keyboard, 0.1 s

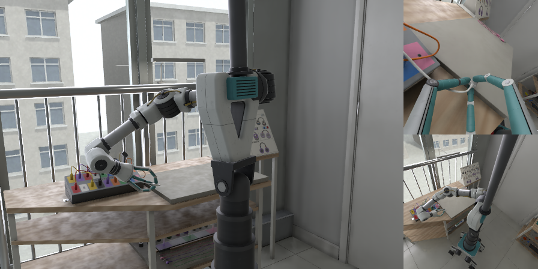R -218 484 1419, 62 53 57, 70 -5 -71, 5, tips 0 -6 198, 10 6 199, -8 4 199. Base. Camera 533, 0 18 98, 100 1 0

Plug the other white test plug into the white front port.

> a9 r17 w2 k1 j4 x5
